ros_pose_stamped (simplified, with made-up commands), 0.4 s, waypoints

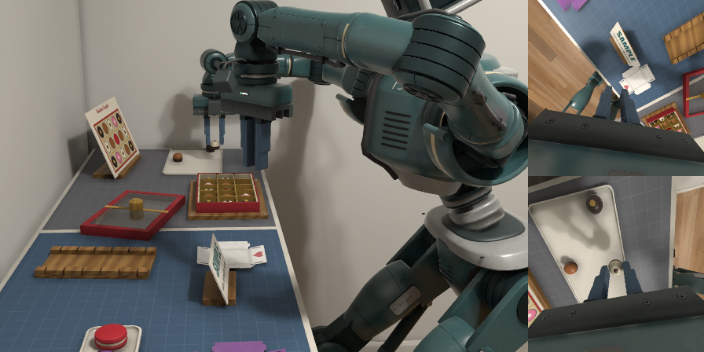R 367 -539 63, -1 -1 -100, -99 14 1, 25. L 410 163 205, -1 1 -100, 54 -84 -1, 16. Base. Camera 612 1070 467, -22 -93 -30, -97 23 2
right_pose: {position: {x: 0.3666, y: -0.5390, z: 0.0635}, orientation: {x: 0.655, y: -0.756, z: 0.000, w: 0.008}}
right_gripper: {position: 0.0248}
left_pose: {position: {x: 0.4104, y: 0.1631, z: 0.2051}, orientation: {x: -0.959, y: -0.283, z: 0.002, w: 0.004}}
left_gripper: {position: 0.0158}
base: {forward: 0.0000, left: 0.0000, turn_left: 0.000}

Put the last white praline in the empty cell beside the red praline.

right_pose: {position: {x: 0.3571, y: -0.3759, z: 0.0727}, orientation: {x: 0.655, y: -0.756, z: 0.005, w: 0.003}}
right_gripper: {position: 0.0236}
left_pose: {position: {x: 0.4103, y: 0.1632, z: 0.2051}, orientation: {x: -0.959, y: -0.283, z: 0.002, w: 0.004}}
base: {forward: 0.0000, left: -0.0001, turn_left: 0.000}
